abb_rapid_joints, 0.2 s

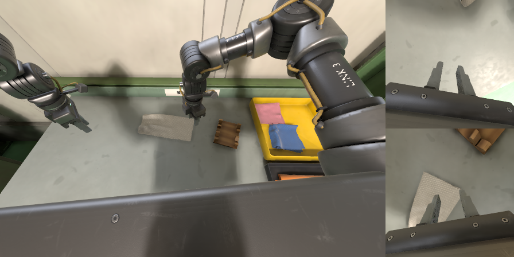R joints 103 4 -111 102 -68 9 71, 474 -41 112, 0 0 -100, -90 -43 0, 40. L joints 123 56 -124 123 -75 12 -85, 428 386 182, 0 0 -100, -84 -54 0, 29. Torso joints 721. Base. Head -5 58. Camera 119 -6 602, 53 -5 -85, -9 -100 0
T_ROB_R: MoveAbsJ [102.8,4.5,-111.3,101.5,-67.7,8.7,71.0], vmax, fine, tool0;
T_ROB_R: g_MoveTo 40.3;
T_ROB_L: MoveAbsJ [122.7,56.2,-124.0,122.8,-75.3,11.7,-84.6], vmax, fine, tool0;
T_ROB_L: g_MoveTo 29.0;
Set_torso [720.7];
Set_base [0.0,0.0,0.0];
Set_head [-5.1,58.0];

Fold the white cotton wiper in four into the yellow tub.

T_ROB_R: MoveAbsJ [101.2,3.9,-110.8,100.2,-68.5,7.4,78.7], vmax, fine, tool0;
T_ROB_L: MoveAbsJ [122.8,56.2,-124.0,122.8,-75.4,11.8,-84.6], vmax, fine, tool0;
Set_head [-5.2,57.9];
